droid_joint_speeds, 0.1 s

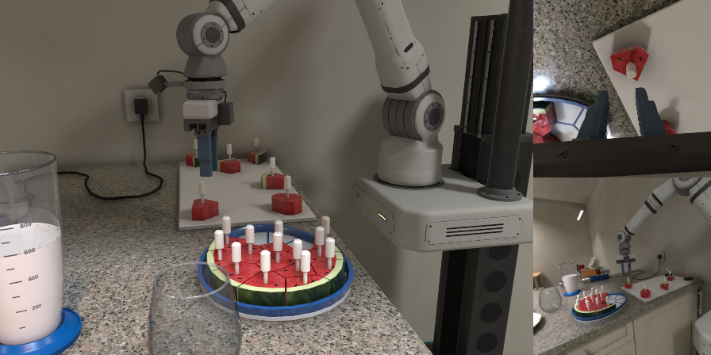R joints -23 24 99 1 56 41, 546 207 109, 0 1 -100, -32 -95 -1, 28. Torso joints 466. Camera 581 1024 323, -16 -95 -28, -99 17 -1

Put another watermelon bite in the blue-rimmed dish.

[0.08, 0.10, -0.08, -0.05, 0.02, 0.04, 0.75, 0.000]
